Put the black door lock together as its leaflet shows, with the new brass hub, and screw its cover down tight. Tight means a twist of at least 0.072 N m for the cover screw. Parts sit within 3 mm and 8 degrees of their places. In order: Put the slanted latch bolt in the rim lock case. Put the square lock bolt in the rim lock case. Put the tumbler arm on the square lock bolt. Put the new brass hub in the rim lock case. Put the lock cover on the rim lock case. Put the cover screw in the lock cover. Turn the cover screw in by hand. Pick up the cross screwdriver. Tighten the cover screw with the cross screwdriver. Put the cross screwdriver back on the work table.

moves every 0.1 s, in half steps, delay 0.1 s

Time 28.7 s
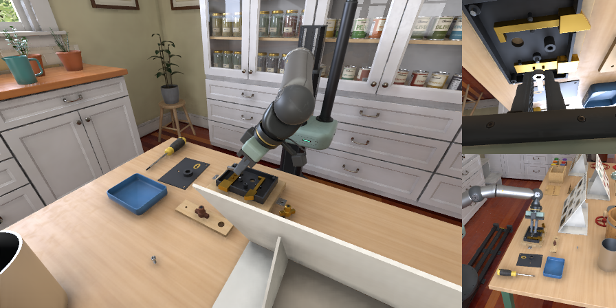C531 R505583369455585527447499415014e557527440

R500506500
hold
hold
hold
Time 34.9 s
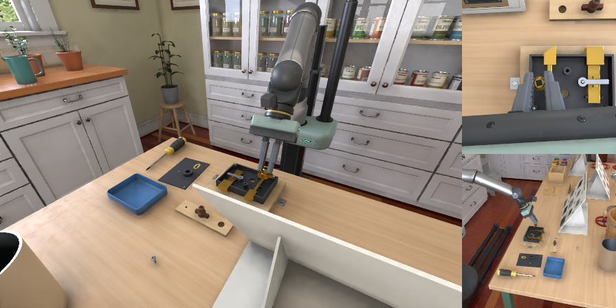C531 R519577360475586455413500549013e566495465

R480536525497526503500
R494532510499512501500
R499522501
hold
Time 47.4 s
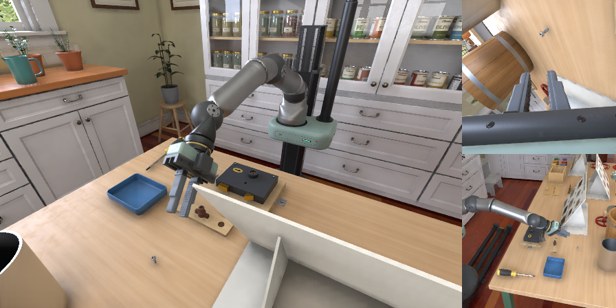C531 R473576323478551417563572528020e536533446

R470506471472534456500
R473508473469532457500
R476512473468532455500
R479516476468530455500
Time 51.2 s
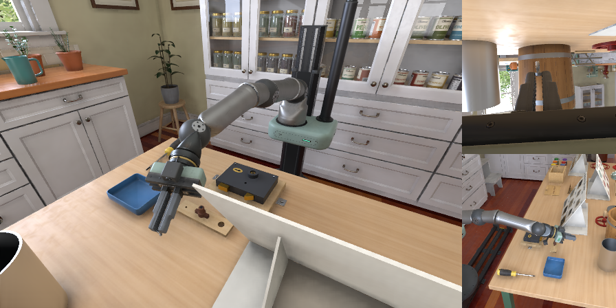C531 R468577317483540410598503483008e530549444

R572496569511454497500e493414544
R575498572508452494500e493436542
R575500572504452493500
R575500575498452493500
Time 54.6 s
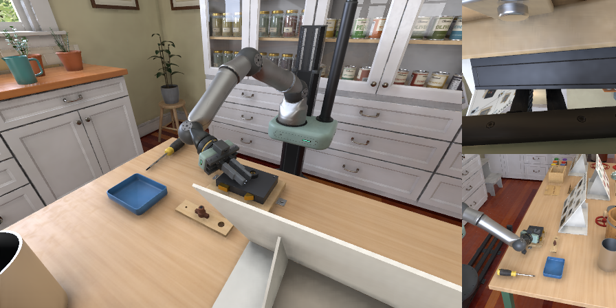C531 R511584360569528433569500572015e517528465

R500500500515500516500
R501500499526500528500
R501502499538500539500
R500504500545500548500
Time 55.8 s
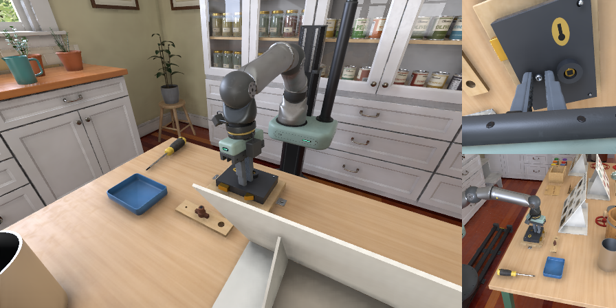C531 R510586361506600493569500572015e550524444

hold
hold
hold
hold
hold
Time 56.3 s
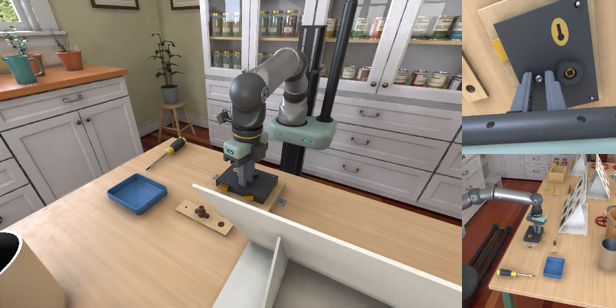C531 R510587361500600500569500572015e552528441

hold
R500502500
hold
R500502500
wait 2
R500500500500474500500
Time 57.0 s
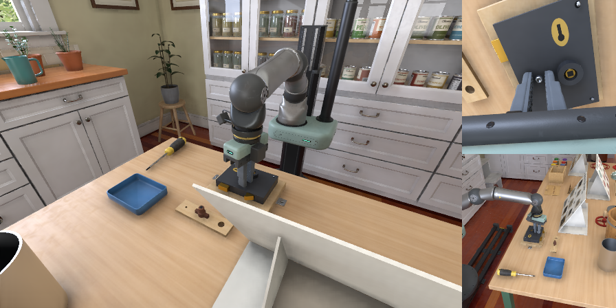C531 R510587361500600500569500572015e552529441

R500500500500444500500
R500500500500420500500
R500500500500404500500
R500500500500396500500
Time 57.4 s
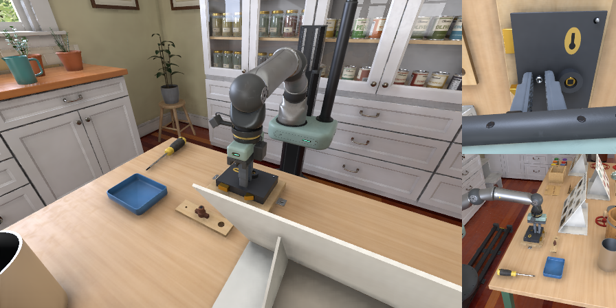C531 R510587361500600500538500592015e551528441

R500500500500396500500
R500500500500396500500
R500500500500394500500
R500500500500394500500
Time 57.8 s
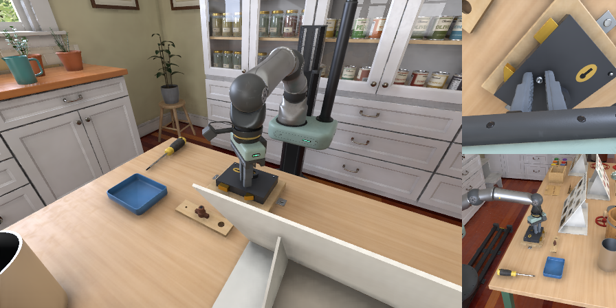C531 R510587361500600500461500592015e549528442

R500500500500396500500
R500500500500396500500
R500500500500396500500
R500500500500396500500
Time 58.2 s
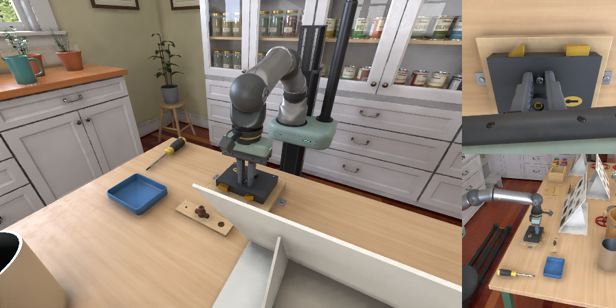C531 R510587361500600500407500537015e547528443

R500500500500396500500
R500500500500396500500
R500500500500394500500
R500500500500394500500
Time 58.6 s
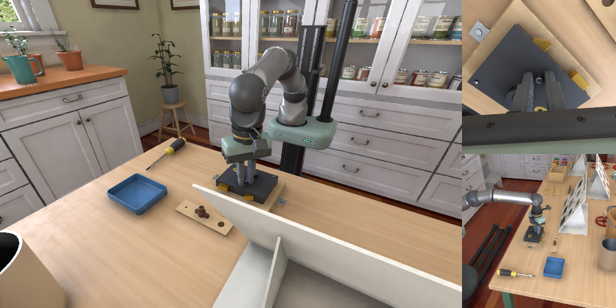C531 R510587361500600500409500460015e545528444

R500500500500396500500
R500500500500396500500
R500500500500396500500
R500500500500396500500
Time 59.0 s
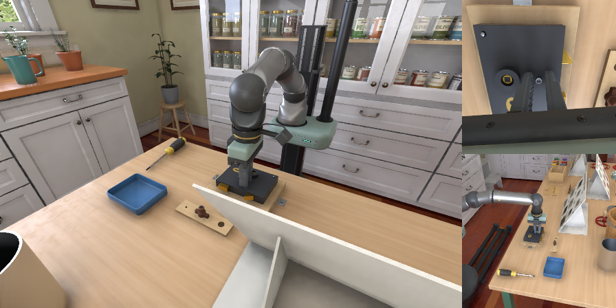C531 R510587361500600500466500406015e543528445

R500502500500396500500
R500502500500394500500
R500500500500398500500
R500500500500414500500
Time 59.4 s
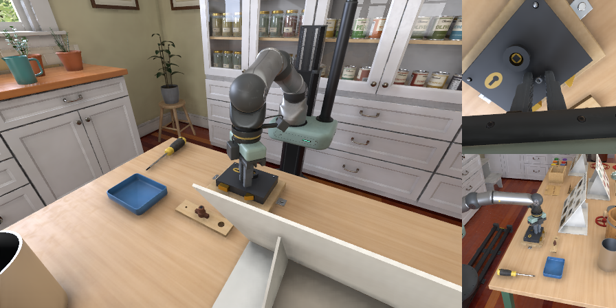C531 R510587361500600500543500410015e541529446

R500500500499434499500
R500500500499462499500
hold
hold
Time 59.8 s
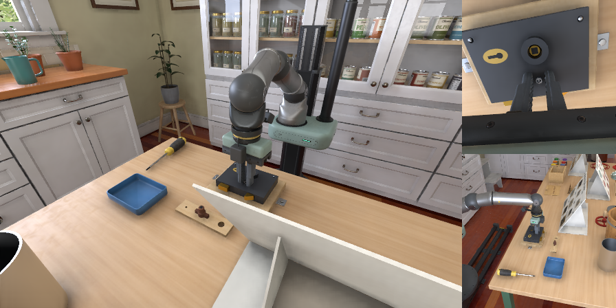C531 R510587361500600500581500442015e539529446

R500500500500500500485
hold
hold
hold
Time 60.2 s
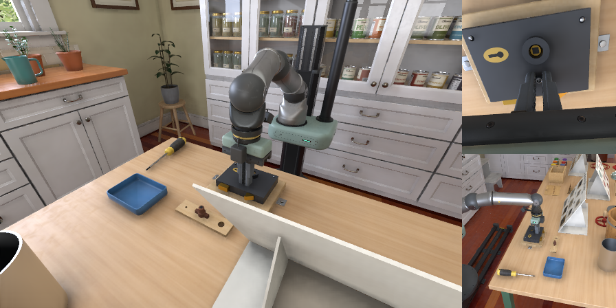C531 R510587361500600500582500442008e539529446

hold
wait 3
R501498499
hold
hold
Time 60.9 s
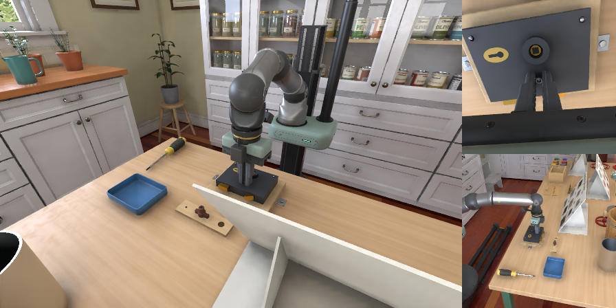C531 R510587361500600500582500442008e539529446

R501498499499524501500
R501498499500552500500
R501498499500576500500
R501498499500596500500
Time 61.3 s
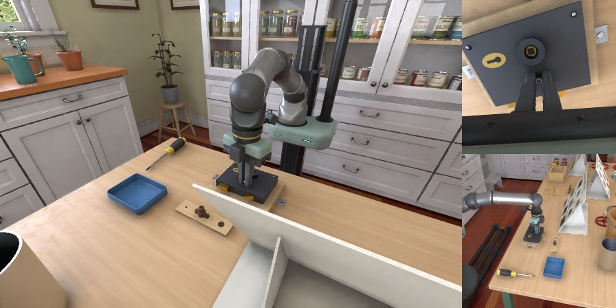C531 R510587361500600500569500428008e540529446

R501498499500604500500
R501498499500606500500
R501498499500608500500
R501498499500608500500
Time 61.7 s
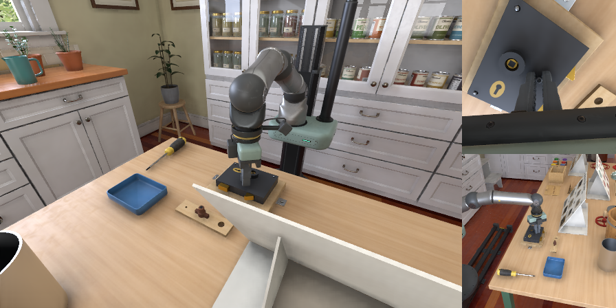C531 R510587361500600500501500400008e542529445

R501498499500608500500
R501498499500608500500
R501498499500608500500
R501498499500608500500
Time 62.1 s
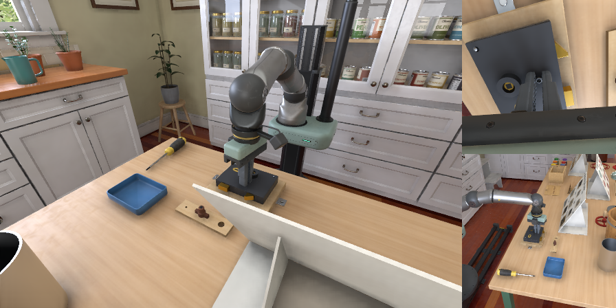C531 R510587361500600500428500431008e544528444

R501498499500608500500
R501498499500608500500
R503498500500608500500
R503498500500608500500
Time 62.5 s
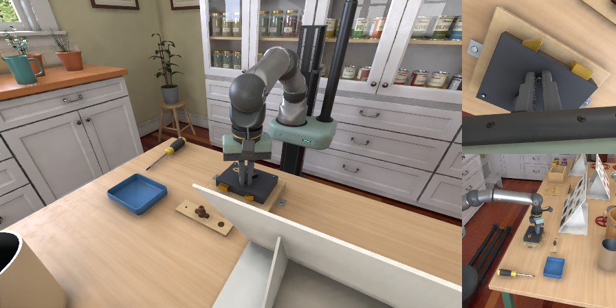C531 R510587361500600500400500505008e546528443

R503498500500606500500
R503498500500606500500
R503498500500606500500
R503498500500608500500
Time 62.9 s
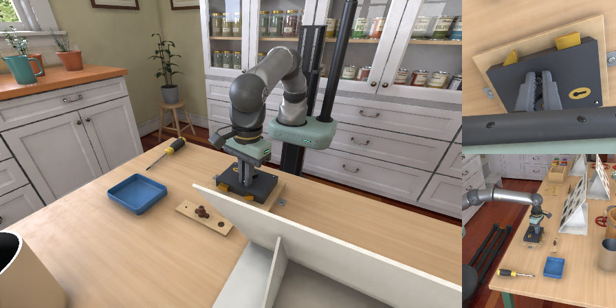C531 R510587361500600500435500576008e548528443

R503498500500608500500
R501498499500608500500
R501498499500608500500
R501498499500608500500
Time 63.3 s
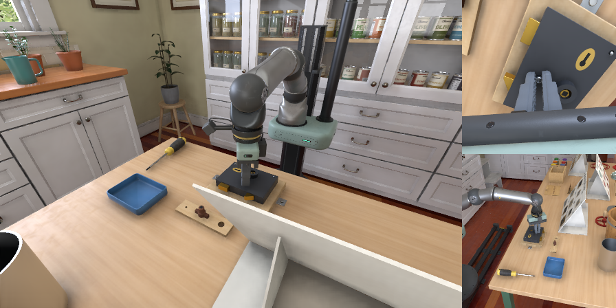C531 R510587361500600500511500599008e550528441

R501498499500606500500
R501498499499606501500
R501498499499608501500
R501498499499608499500
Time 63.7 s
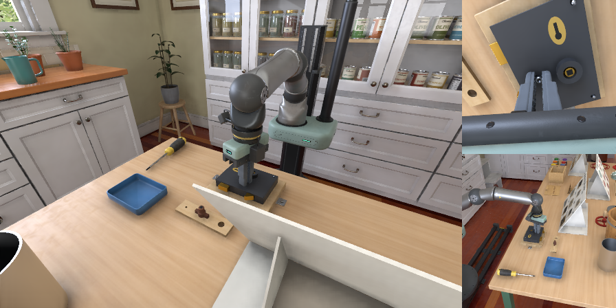C531 R510587361500600500580500560008e552529440

R501498499499606499500
R503498500500602500500
R503498500500584500500
R503498500500560500510
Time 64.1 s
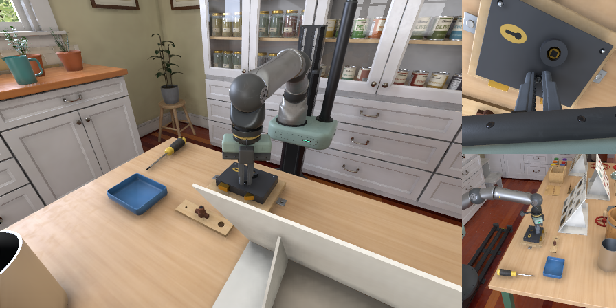C531 R510587361500600500599500484008e554529440

R503498500500532500507
hold
hold
R497502500500494500500
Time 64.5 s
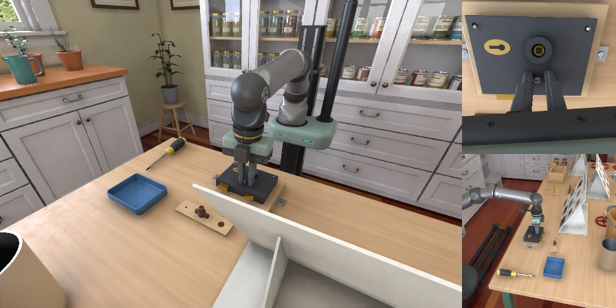C531 R510587361500600500590500457015e555529439

R499502501500472500500
R500500500500446500500
R500498500500422500500
R500500500500404500500
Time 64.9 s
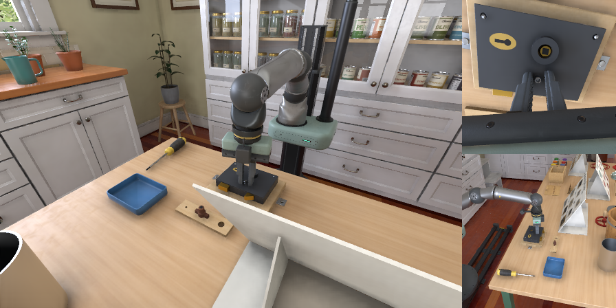C531 R510587361500600500597500477015e555529440

R500500500500396500500
R500502500500394500500
R500500500500394500500
R500500500500394500500
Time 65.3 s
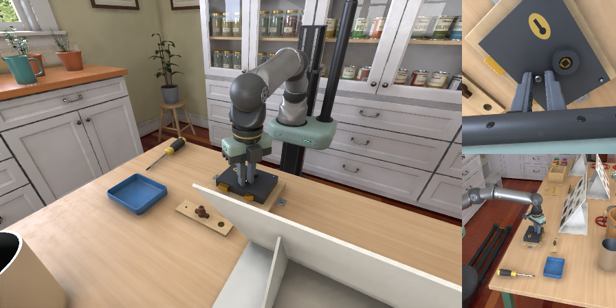C531 R510587361500600500586500551015e553528441

R500500500500396500500
R500500500500396500500
R500498500500394500500
R500500500500394500500
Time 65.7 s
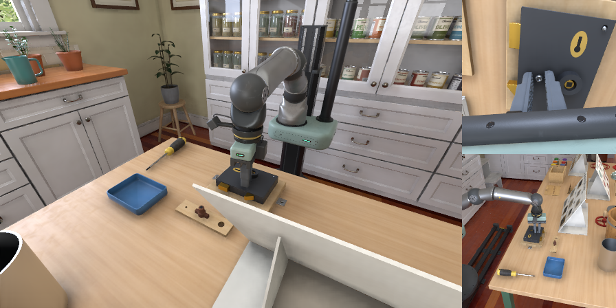C531 R510587361500600500524500597015e550528442

R500500500500394500500
R500500500500394500500
R500500500500396500500
R500500500500396500500
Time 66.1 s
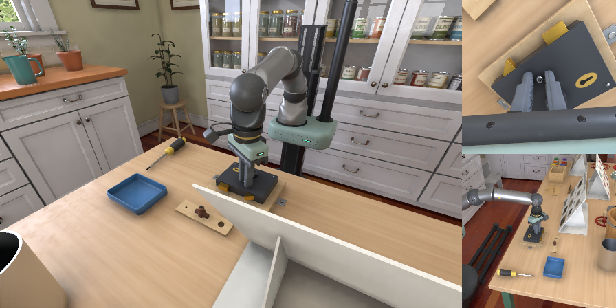C531 R510587361500600500446500584015e548528443

R500500500500394500500
R500500500500394500500
R500500500500394500500
R500500500500394500500
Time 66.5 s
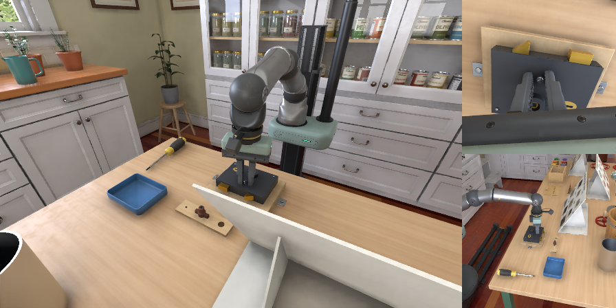C531 R510587361500600500402500520015e546528443

R500500500499394501500
R500500500499396501500
R500500500500396500500
R500500500500394500500
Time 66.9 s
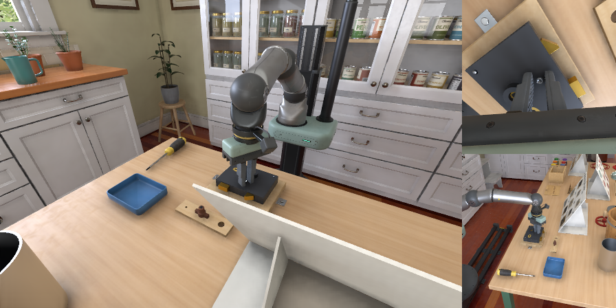C531 R510587361500600500418500443015e544527445

R500500500500394500500
R500500500500394500500
R500502500500394500500
R500500500500394500500
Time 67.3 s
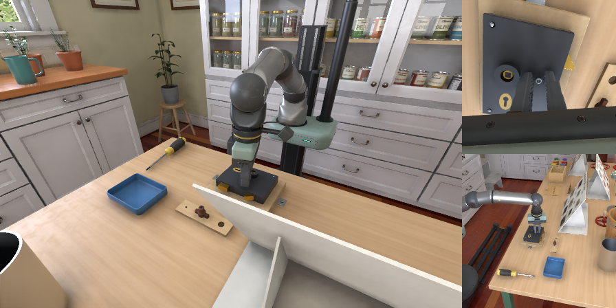C531 R510587361500600500484500401015e542528445

R500500500500396500500
R500500500500398500500
R500500500499412501500
R500500500499434501500
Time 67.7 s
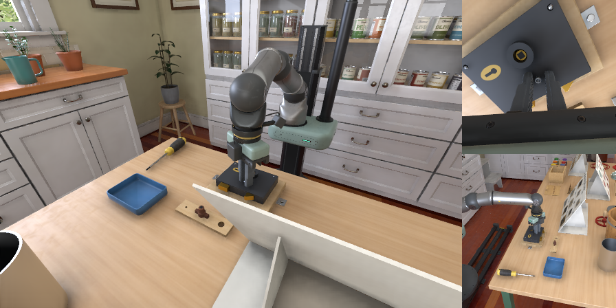C531 R510587361500600500559500419015e540529446

R500498500500462500500
hold
R500502500
R500500500500500500485
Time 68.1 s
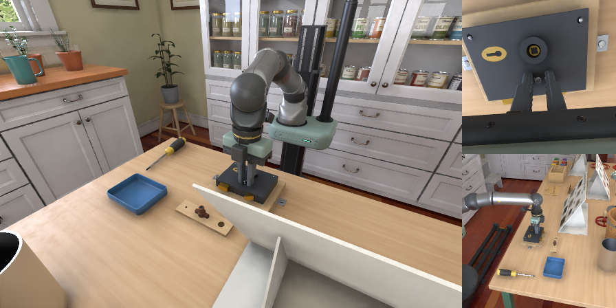C531 R510587361500600500582500443015e539529446

hold
hold
R501500499
hold
hold
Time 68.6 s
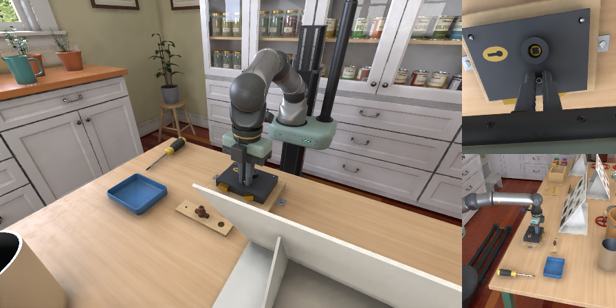C531 R510587361500600500582500443008e539529446

R501500499500528500500
R501500499500558500500
R501500499499580499500
R501500499500596500500
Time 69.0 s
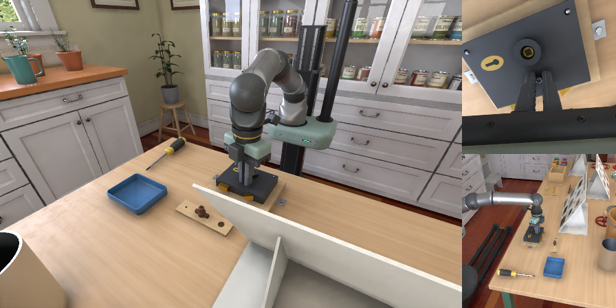C531 R510587361500600500562500421008e540529446

R501500499500604500500
R501500499500606500500
R501500499500606500500
R501500499500606500500
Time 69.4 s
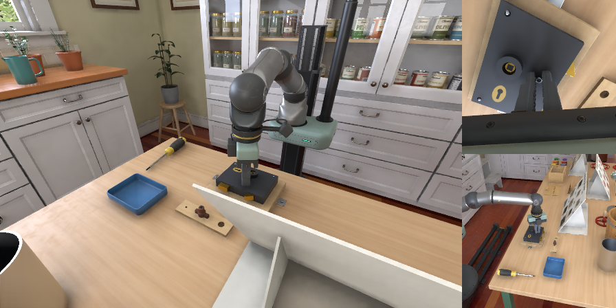C531 R510587361500600500488500401008e541528445

R501500499500606500500
R501500499500606500500
R501500499500604500500
R501500499500604500500
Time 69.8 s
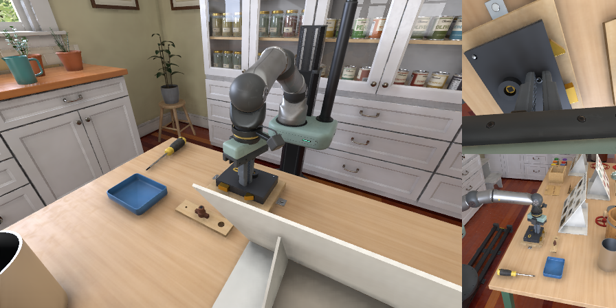C531 R510587361500600500420500440008e544528445

R503500500500606500500
R503500500500606500500
R503500500500606500500
R503500500499604499500
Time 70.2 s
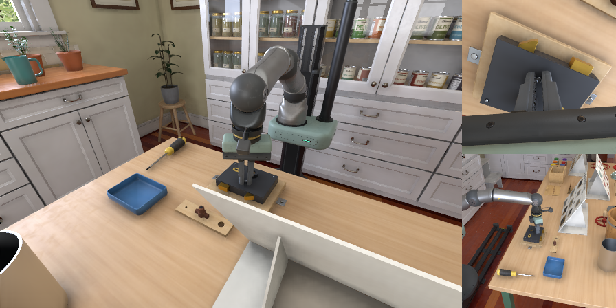C531 R510587361500600500401500516008e546528444

R503500500499604499500
R503500500500606500500
R503500500501606499500
R503500500500606497500
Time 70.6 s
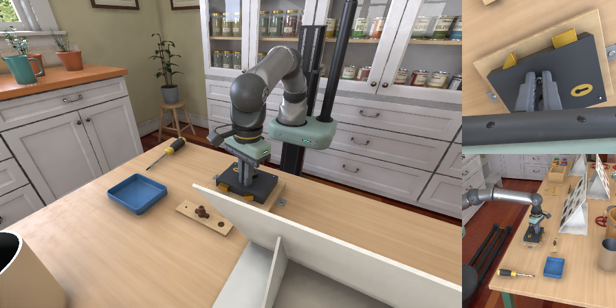C531 R510587361499600500443500582008e548527443

R503500500499606499500
R503500500500604500500
R503500500500604500500
R503500500500606500500
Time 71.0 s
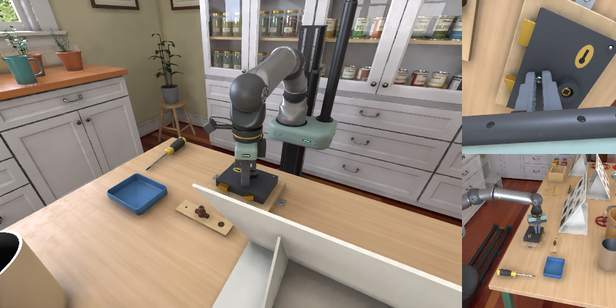C531 R510587361500600500519500598008e550528442

R503500500499606499500
R503500500499606499500
R503500500500606500500
R501500499501604499500
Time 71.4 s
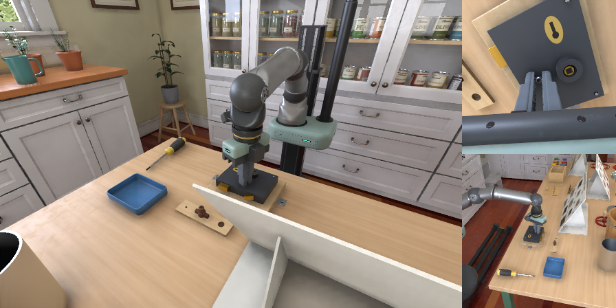C531 R510587361500600500584501554008e552528441

R501500499499604499500
R501498499500602500500
R501498499500588500500
R501498499500568500510
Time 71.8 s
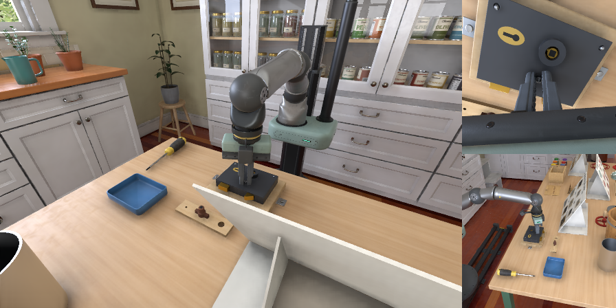C531 R510587361500600500598500480008e554529440

R501498499500538500507
R501500499500512500500
hold
R500500500500496500500
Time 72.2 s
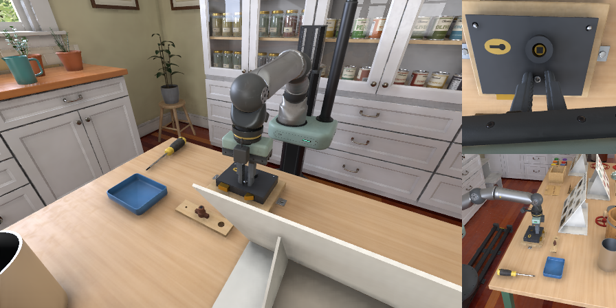C531 R510587361500600500590500457015e555530439

R499500501500472500500
R499500501500446500500
R500500500500420500500
R500500500500402500500
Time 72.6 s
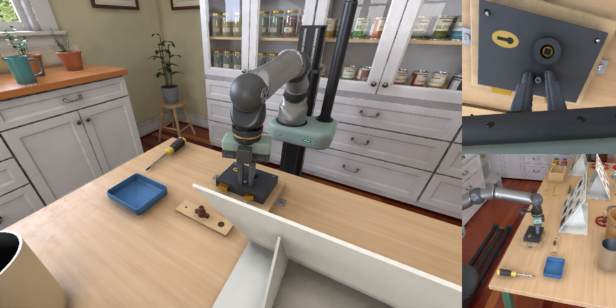C531 R510587361500600500599500484015e554529439

R499500501500396500500
R500500500500396500500e499498501
R501500499500396500500
R500500500500394500500
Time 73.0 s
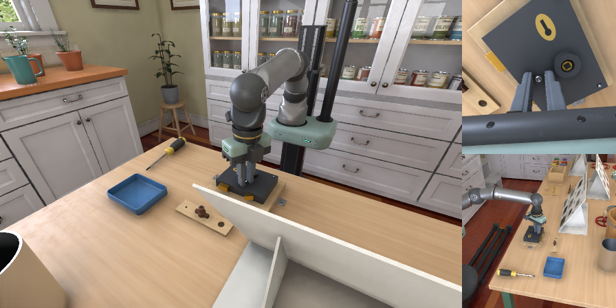C531 R510587361500600500581500559015e553529440

R499500501500394500500
R500500500500394500500
R500500500500394500500
R500500500500394500500
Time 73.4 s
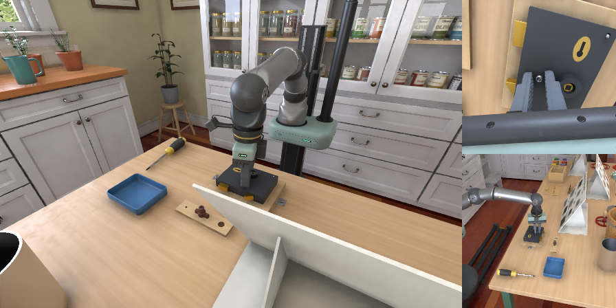C531 R510587361500600500513500599015e551528441

R500500500500396500500
R500500500500396500500
R500500500500394500500
R500500500500394500500
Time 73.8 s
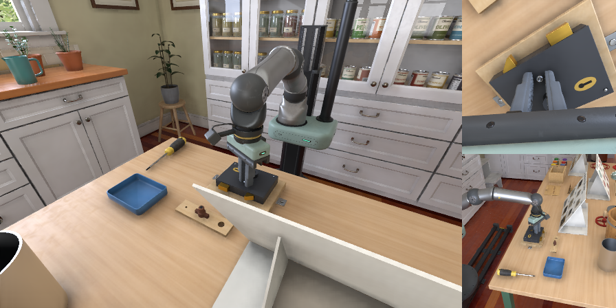C531 R510587361500600500438500579015e549527442

R500500500500394500500
R500500500500394500500
R500500500500396500500
R500500500500396500500
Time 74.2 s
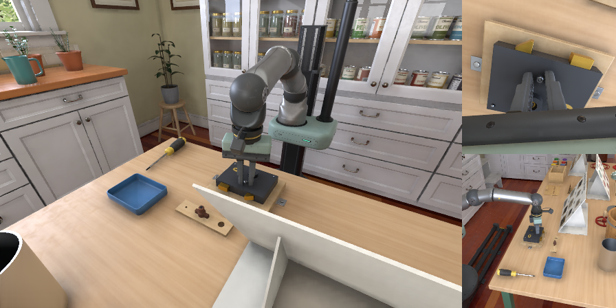C531 R510587361500600500400500510015e547527443

R500500500500394500500
R499500501499394501500
R500500500499394501500
R501500499501394501500
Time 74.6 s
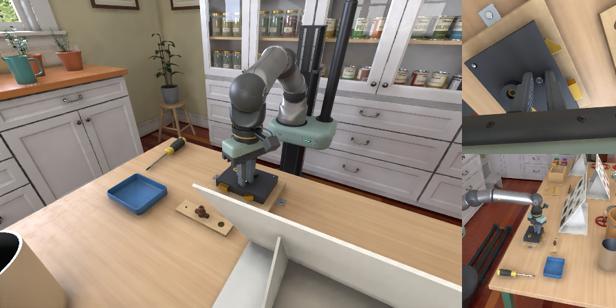C531 R510587361500600499424500435015e545527445

R500502500501396501500
R500498500500396500500
R500498500500394500500
R500502500500394500500
